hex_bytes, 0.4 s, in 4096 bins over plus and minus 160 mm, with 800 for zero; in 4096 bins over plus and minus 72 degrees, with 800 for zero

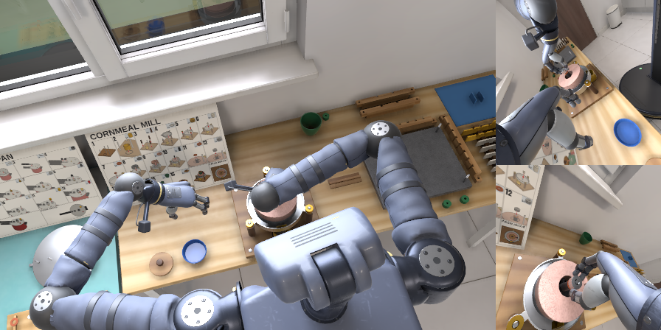R -23 1124 518, 1 100 0, 30 0 95, 24, tips 14 28 124, 24 68 125, 5 65 125, -10 43 56, -22 42 51. L -268 1095 448, 0 100 0, -98 0 -21, 70, tips 15 -4 125, 23 -90 126, 7 -89 126, -10 -40 66, -21 -39 60. Base. Camera 1307, -8 88 48, 100 9 0

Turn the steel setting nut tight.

8008008008008008009838047A58008008317FF80685A8028017E784C7FB7F882F80080080080080080044C800800800800800800800800800800800800800800800800800800
